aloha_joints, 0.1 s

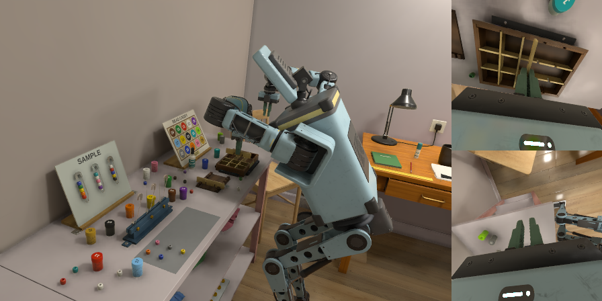R joints 39 113 8 121 115 -88 122, 380 -424 182, 0 -1 -100, -100 2 0, 13. L joints 140 2 -101 100 -75 78 94, 408 -66 70, 0 1 -100, -1 -100 -1, 3. Torso joints 296. Base. Camera -43 1348 677, 32 -87 -38, -92 -37 8
[2.448, 0.035, -1.764, 1.742, -1.312, 1.362, 1.644, 0.03, 0.673, 1.971, 0.131, 2.106, 2.012, -1.544, 2.128, 0.12, 0.296, 0.000, 0.000, 0.000]

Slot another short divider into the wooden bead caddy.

[2.431, -0.018, -1.767, 1.695, -1.324, 1.352, 1.651, 0.00, 0.674, 1.970, 0.131, 2.106, 2.012, -1.543, 2.128, 0.12, 0.296, 0.000, 0.000, 0.000]
